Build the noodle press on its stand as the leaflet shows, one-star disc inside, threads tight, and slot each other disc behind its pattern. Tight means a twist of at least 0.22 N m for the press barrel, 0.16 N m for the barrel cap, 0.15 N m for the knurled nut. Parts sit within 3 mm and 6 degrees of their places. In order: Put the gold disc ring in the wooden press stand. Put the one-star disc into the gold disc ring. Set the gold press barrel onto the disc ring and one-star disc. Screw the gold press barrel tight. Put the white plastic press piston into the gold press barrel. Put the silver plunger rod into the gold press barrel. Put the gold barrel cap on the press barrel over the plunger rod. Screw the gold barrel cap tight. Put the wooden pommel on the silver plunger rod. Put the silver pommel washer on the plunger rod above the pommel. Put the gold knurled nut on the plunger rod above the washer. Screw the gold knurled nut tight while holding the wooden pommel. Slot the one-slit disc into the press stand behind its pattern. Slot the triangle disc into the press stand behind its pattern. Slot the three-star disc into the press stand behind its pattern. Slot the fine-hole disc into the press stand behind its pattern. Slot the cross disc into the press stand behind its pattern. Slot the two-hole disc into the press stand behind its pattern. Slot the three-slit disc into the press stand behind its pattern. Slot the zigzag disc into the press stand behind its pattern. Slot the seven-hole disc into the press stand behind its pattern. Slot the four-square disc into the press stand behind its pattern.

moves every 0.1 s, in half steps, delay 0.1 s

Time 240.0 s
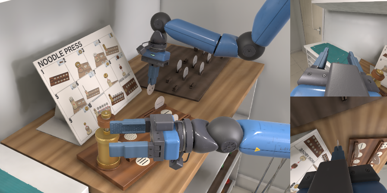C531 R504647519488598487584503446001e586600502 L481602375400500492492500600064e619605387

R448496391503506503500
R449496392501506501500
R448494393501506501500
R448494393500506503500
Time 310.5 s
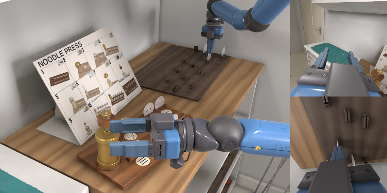C531 R578654619500600500411500545001e603589543 L481601375400500492492500600064e619605387

R486462465500502500500
R471476433501502501500
R459488406501504501500
R452494392500504500500
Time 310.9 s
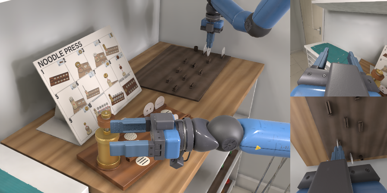C531 R575645612500600501411499546001e603594536 L481601376400500492492500600064e619605387

R452494389500504500500
R452494389501504501500
R452496389501506501500
R452496389
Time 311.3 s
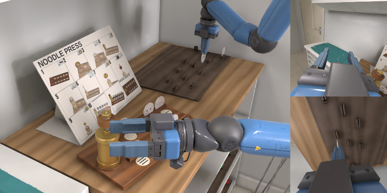C531 R564643588499600503413498549001e604602519 L481601375400500492492500600064e619605387

R452496389500504500500
R452494389500506500500
R452494389
R452496389500504503500
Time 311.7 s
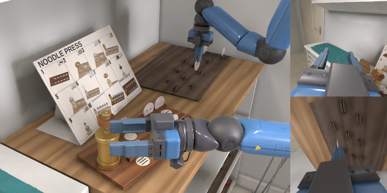C531 R554642563499600504415498552001e607605505 L481601375400500492492500600064e619605387

R452496389500504503500
R451494391499504501500
R449494389500506500500
R451496388501506501500
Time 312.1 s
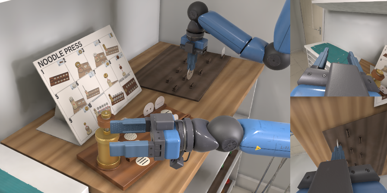C531 R544640539499600505416496555001e609607498 L481601375400500492492500600064e619605387

R452494389500504503500
R451494391499504504500
R448494391500504506500
R448494388500504506500
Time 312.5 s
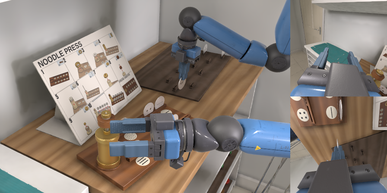C531 R533639515497600506418494558001e608607494 L481601375400500492492500600064e619605387

R451494388499504504500
R451494388499504501500
R449494389500504500500
R449494389501506499500
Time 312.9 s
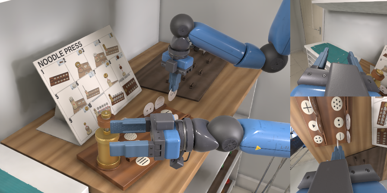C531 R522638491495600507420492560001e601605490 L481601375400500492492500600064e619605387

R452494389500506497500
R452492389499504499500
R452494389500504500500
R455502397
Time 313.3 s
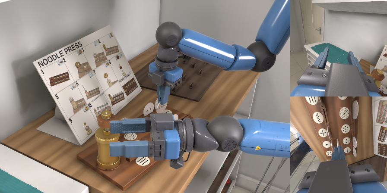C531 R512637467497600509423492563001e588601482 L481601375400500492492500600064e619605387

R460512410500504503500
R471528436
R483542463
R492546485
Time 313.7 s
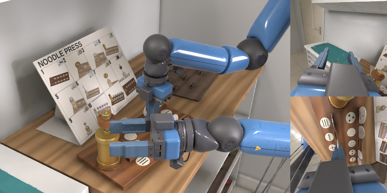C531 R504640448496599510424491565001e578595473 L481601375400500492492500600064e619605387

R498540496
R500524500
R500508500500500500500
hold
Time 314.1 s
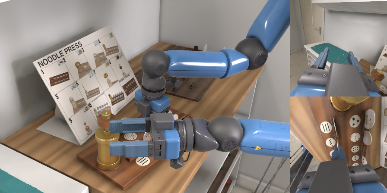C531 R503648446496599509424491565001e578595473 L481601375400500492492500600064e619605387

hold
hold
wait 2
R500500500
R500506500
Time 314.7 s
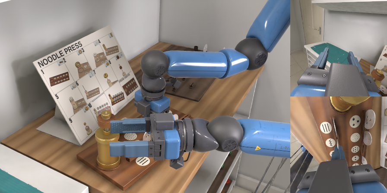C531 R503648446496599509424491565001e578595473 L481601375400500492492500600064e619605387

R500508500
hold
R503504497
R506504497
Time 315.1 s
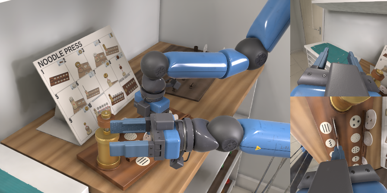C531 R502649446496599509424491565001e578595473 L481601375400500492492500600064e619605387

R506504497499500499500
R503502497497500497500
R501502499496500496500
R500504500494500495500
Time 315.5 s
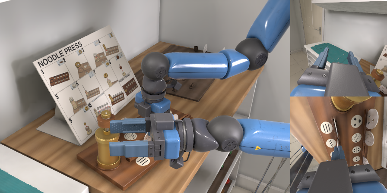C531 R503650446497600509424492565001e578595473 L481601375400500492492500600064e619605387

R499506501494500492500
R497508503495500493500
R496508504494500495500
R497506503496500496500
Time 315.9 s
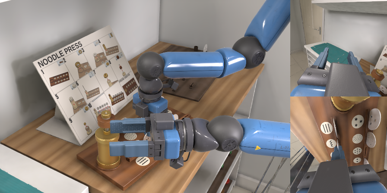C531 R503651446501600505424498565001e576594473 L481601375400500492492500600064e619605387

R499502501
R499500501500500500517
hold
R500500500
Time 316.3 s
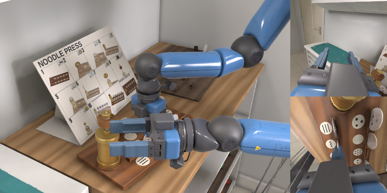C531 R502652447503600503424500565001e575593474 L481601375400500492492500600064e619605387

hold
hold
hold
hold
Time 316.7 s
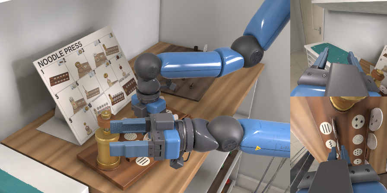C531 R502652447503600503424500565018e575593474 L481601375400500492492500600064e619605387

hold
R500494500
R502474504
R503452508
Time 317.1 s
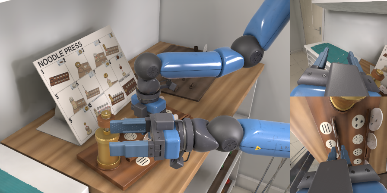C531 R502652447503600503424500565018e575593474 L481601375400500492492500600064e619605387

R510446525
R518454546501498499500
R529474575503496497500
R539492600503496497500
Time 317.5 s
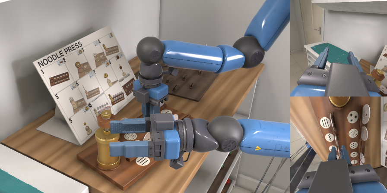C531 R503642451503600503424500565018e577595476 L481601375400500492492500600064e619605387

R544502613503496500500
R545504617503496500500
R544506615503496500500
R544506615504496501500
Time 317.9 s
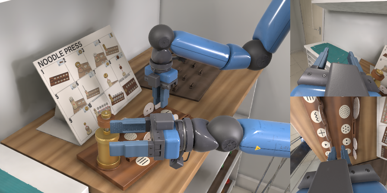C531 R513640475503600505422499562018e588601486 L481601376400500492492500600064e619605387

R544506615504496501500
R542506617506496500500
R544504618506496500500
R544504618504496498500
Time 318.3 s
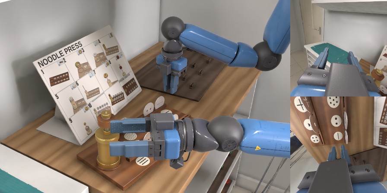C531 R522641501502600507420497560018e598605492 L481601375400500492492500600064e619605387

R545506617503496494500
R545506617504496493500
R545506617504496493500
R544504615504496496500
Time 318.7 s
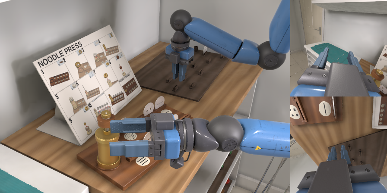C531 R532642526505599509418499557018e603606497 L481601375400500492492500600064e619605387

R544504615504496498500
R544504618504496498500
R544504618504496498500
R544504618504496498500
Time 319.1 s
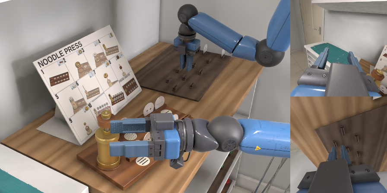C531 R542643551506599511416499555018e603605502 L481601375400500492492500600064e619605387

R542504617504496498500
R542504617504496498500
R544504618504496498500
R544504618504496498500
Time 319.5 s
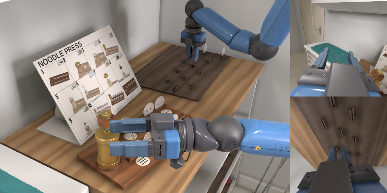C531 R552644577507599513415499552018e601603512 L481601375400500492492500600064e619605387

R544504618504496498500
R544504618504496498500
R544504618506496497500
R544502618506496497500
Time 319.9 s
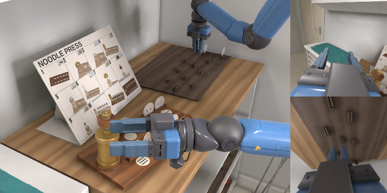C531 R561645602508599515413499550018e599598526 L481601375400500492492500600064e619605387

R544502618503494497500
R542502617
R539502609504496498500
R534504593
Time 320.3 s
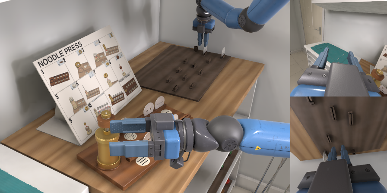C531 R570646624509598516412501547018e597587544 L481601375400500492492500600064e619605387

R521512560503498500500
R510518528
R502514510
R500504503
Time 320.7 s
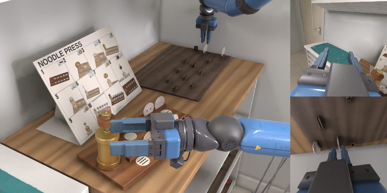C531 R576649641509598518411500545018e597575557 L481601376400500492492500600064e619605387

hold
hold
hold
hold
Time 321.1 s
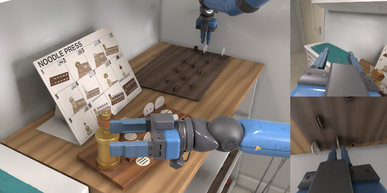C531 R576650641509598518411500545018e597575557 L481601375400500492492500600064e619605387

hold
R500510500
R501520501
R501522501
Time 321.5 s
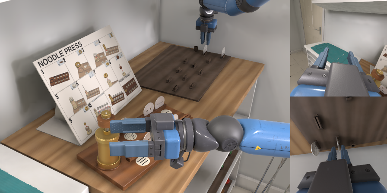C531 R576651642509598518411500545018e597574558 L481601375400500492492500600064e619605387

R500520500
R500512500
hold
hold
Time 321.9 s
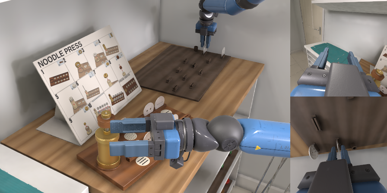C531 R576655642509598518411500545018e596572560 L481601376400500492492500600064e619605387

R500500500500500500482
R500500500
hold
hold
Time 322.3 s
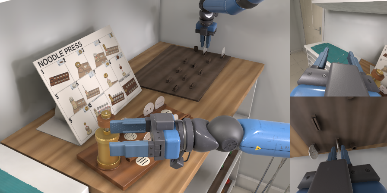C531 R576655642509598518411500546017e596571560 L481601375400500492492500600064e619605387

hold
hold
hold
hold
R500476500
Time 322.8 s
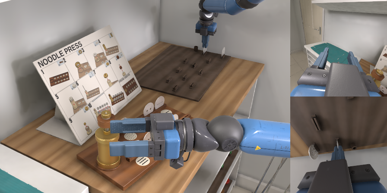C531 R576655642509598518411500545001e596571560 L481601375400500492492500600064e619605387

R498456496
R487464472
R473482443501502501500
R458490416503504500500
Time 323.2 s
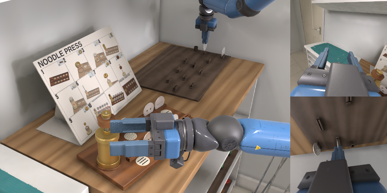C531 R575649640509598518411500545001e597578555 L481601376400500492492500600064e619605387

R448488399501504499500
R444488392500504500500
R445488391501504501500
R445488391501506501500
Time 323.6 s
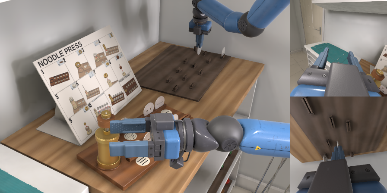C531 R563646616509598520412499548001e596592537 L481601375400500492492500600064e619605387

R445488391500506500500
R445488391500504500500
R442490391500504500500
R442490391500506500500
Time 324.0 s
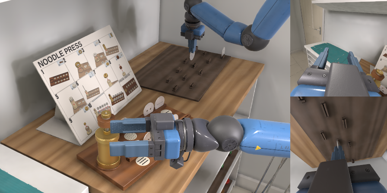C531 R553643595510597521414498551001e596599521 L481601375400500492492500600064e619605387

R444488389
R445488391501504501500
R444488392501506501500
R444488389
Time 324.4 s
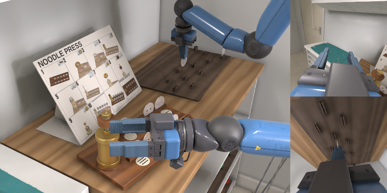C531 R541641572510597522416496554001e596602510 L481601375400500492492500600064e619605387

R444486389499504501500
R442488391501506501500
R442488391501506501500
R442486391502504507500
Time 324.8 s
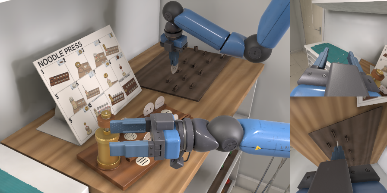C531 R527638545510597523418495557001e593602503 L481601375400500492492500600064e619605387

R441486392503504511500
R441488390503504511500
R441488390501504511500
R442488391499504510500
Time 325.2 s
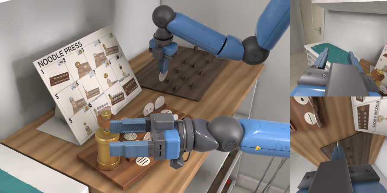C531 R515635521504597525421488560001e588602497 L481601375400500492492500600064e619605387

R441486390498506509500
R442486388
R445488391499504501500
R450496398498504496500
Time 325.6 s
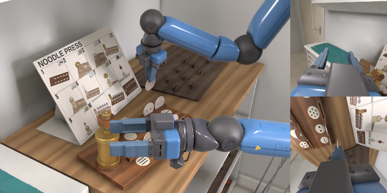C531 R502632498501597525423485562001e580598489 L481601375400500492492500600064e619605387

R456504406498504490500
R467518427499504489500
R476534449501502490500
R486548468500500494500
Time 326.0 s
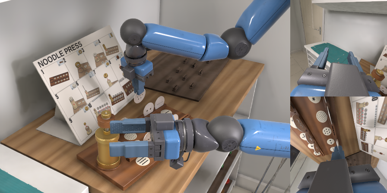C531 R493635479508596525425490565001e567590481 L481601375400500492492500600064e619605387

R491556481499500499500
R497554492
R500542497
R500522500
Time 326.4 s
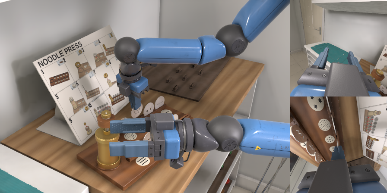C531 R492646476510596525424491565001e564587479 L481601375400500492492500600064e619605387

R500506500500500500500
hold
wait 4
R500502500
R500506500
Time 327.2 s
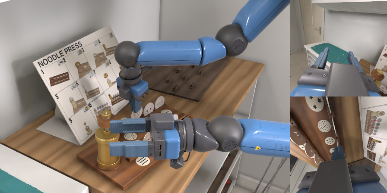C531 R492648476510596525424491565001e563587479 L481601375400500492492500600064e619605387

R500506500
R503504500
R504504498
R506504497
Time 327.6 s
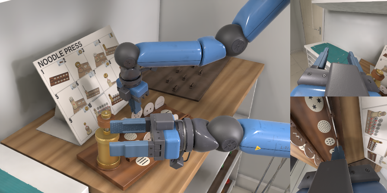C531 R492649476510596525424491565001e563587479 L481601375400500492492500600064e619605387

R503500497
R503500497497500497500
R503502497496500496500
R500504500494500495500
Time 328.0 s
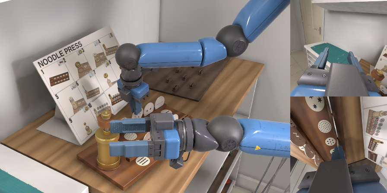C531 R492650475511596524424492565001e564587479 L481601376400500492492500600064e619605387

R499508501494500492500
R497508503494500492500
R497508503494500495500
R497506503496500496500
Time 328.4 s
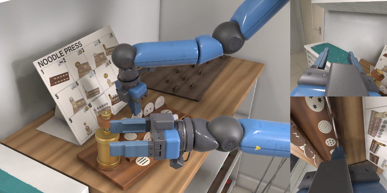C531 R492651476515597521424498565001e561584479 L481601375400500492492500600064e619605387

hold
R500500500500500500517
R500500500
hold
